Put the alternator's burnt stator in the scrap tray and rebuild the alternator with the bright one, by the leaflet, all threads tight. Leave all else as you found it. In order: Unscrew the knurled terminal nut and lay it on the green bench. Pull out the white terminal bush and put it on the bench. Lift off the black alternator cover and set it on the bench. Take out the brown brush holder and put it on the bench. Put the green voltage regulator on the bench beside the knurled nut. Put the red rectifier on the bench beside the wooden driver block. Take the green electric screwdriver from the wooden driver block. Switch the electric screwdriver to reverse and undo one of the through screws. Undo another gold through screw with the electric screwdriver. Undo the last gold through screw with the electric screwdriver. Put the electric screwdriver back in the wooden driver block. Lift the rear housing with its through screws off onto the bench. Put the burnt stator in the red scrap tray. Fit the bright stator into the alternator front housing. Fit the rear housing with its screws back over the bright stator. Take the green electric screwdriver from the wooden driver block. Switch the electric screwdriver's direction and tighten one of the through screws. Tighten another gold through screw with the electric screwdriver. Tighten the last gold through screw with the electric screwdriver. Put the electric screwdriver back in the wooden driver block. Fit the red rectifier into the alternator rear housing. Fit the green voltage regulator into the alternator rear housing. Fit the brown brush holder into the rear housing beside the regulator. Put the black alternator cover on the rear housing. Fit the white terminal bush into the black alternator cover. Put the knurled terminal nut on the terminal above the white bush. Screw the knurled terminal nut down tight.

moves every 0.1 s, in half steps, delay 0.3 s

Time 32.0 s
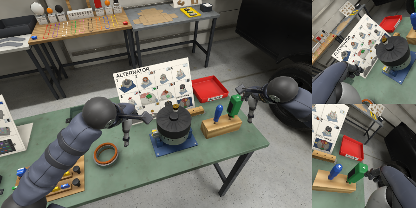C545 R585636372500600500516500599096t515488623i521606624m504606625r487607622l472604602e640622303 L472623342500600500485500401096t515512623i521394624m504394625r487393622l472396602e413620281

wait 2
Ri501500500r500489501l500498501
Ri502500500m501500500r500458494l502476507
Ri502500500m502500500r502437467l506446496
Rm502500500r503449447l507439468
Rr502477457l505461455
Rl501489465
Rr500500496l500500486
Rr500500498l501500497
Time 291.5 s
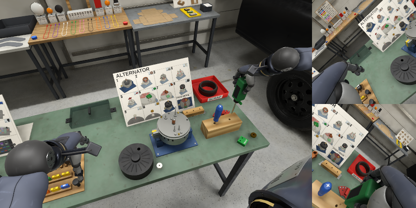C545 R585629396500600500467500594035t515522624i520572625m504572625r487570622l472568609e675586373 L439621315500600500517500402096t515512623i524394624m506394625r490460566l478461559e454581212

B532501544
B526501537
L496502499
hold
R520488482 L520488482
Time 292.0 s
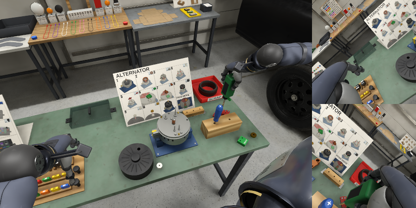C545 R568630406500600500459500591035t514522624i520572625m504573625r487571622l472568609e657586392 L429622312500600500525500403096t515512623i524394624m506394625r490460566l478461559e453581210

hold
hold
hold
L488508510
hold
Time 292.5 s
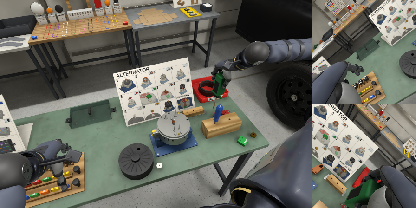C545 R565629405499600500457499590035t514522624i520572625m504573625r487571622l472568609e656586393 L430620308499600501528501404096t515512623i524394624m506394625r490460566l478461559e453581209

hold
hold
R485490498 L512498511503498495500
R460482499500498500500 L518500532505498488500
R436472496500494500500 L529498550508498479500
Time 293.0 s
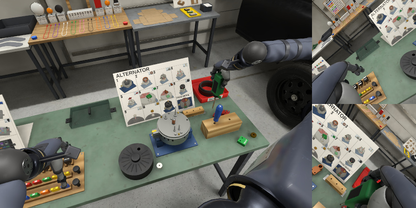C545 R564629406500600500457500590035t514522624i521572625m504573625r487571622l472568609e656586393 L428621310500600500528500404096t515512623i524394624m506394625r490460566l478461559e453581209

R421462492499494498500 L541496561511496474500
R411452486499494498500t503540484 L551494569513494471500
R408450485500494500500 L556492571514492469500
R406452485499494502500e399476525 L557492573515492466500
R405452488499492502500e400474514 L557494573515494466500
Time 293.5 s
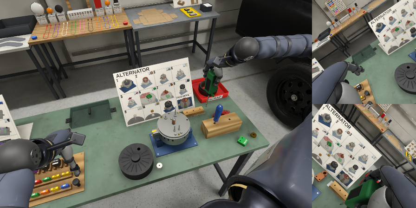C545 R550623405500600499454501589035t514522624i521572625m504573625r487571622l472568609e637585402 L437620322516598507530502405096t515512623i524394624m506394625r490460566l478461559e448583218

R405450488500492500500e400472508 L557494573514494469500
R407452487500494500500e402472501 L557494573514494469500
R411454488500494500500e413472496 L557496573516494468500
R419458488501494502500e420472490 L557496573516494468500
R439466491501496502500 L557494573514494469500
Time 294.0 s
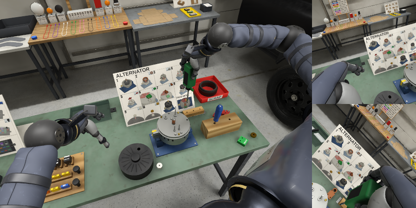C545 R524610401500600498448502586035t514522624i521572625m504573625r487571622l472568609e609579405 L454618343544587521537504407096t515512623i524394624m506394625r490460566l478461559e442587231

R461478495 L558494573514492469500
R483488499501498502500 L561494574516492468500e493520556
R498494499 L561494574516494468500e496518564
L559496575514494469500e499524567
L559496575514492469500
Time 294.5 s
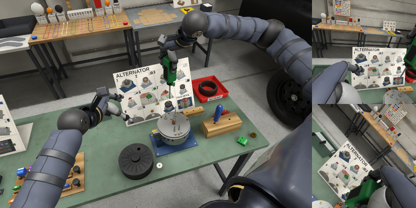C545 R506602399500600498445502584035t514522624i521572625m504573625r487571622l472568609e595574403 L470616363566567535544503410096t515512623i524394624m506394625r490460566l478461559e440593247

L553496570514492471500
L549498563513494473500
L539498547510496478500
L527498530506496486500
L512498513
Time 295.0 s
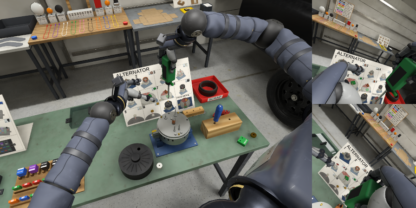C545 R506601399500600498445501583035t514522624i521572625m504573625r487571622l472568609e595574403 L486614384579540546550501413096t515512623i524394624m506394625r490460566l478461559e441601265

L503498503
L499500498502500499500
L499500498
hold
Rt504540484m500487496r502492498
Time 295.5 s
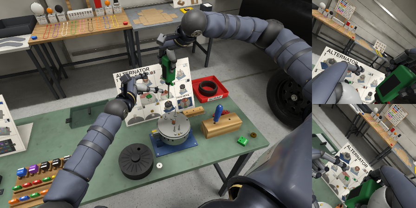C545 R506601399500600498445501583035t514522624i521572625m504573625r487571622l472568609e595574403 L491613390581531549552500414096t515512623i524394624m506394625r490460566l478461559e442605269

hold
L507502504
L518506513500498500500
L532512524498496501500
L545516533498496501500
